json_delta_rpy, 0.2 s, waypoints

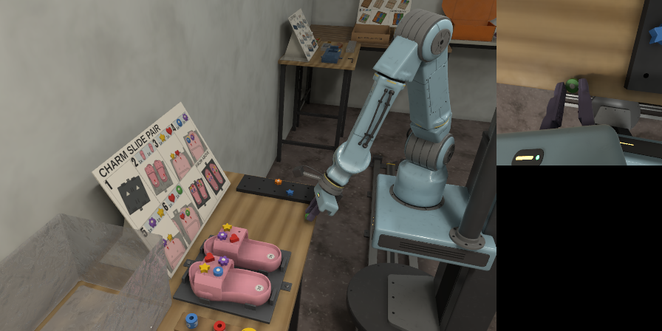R 366 276 25, 46 14 -88, 29 -96 0, 20. Base. Camera 272 1150 673, 26 -82 -50, -95 -30 0

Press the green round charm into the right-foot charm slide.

{"arm": {"position": {"x": 0.4, "y": -0.8, "z": -0.1}, "rotation": {"roll": 0.0, "pitch": 0.2, "yaw": 0.5}, "grip": 0.00}, "base": {"forward": 0.0, "left": 0.3, "turn_left": 0.0}}
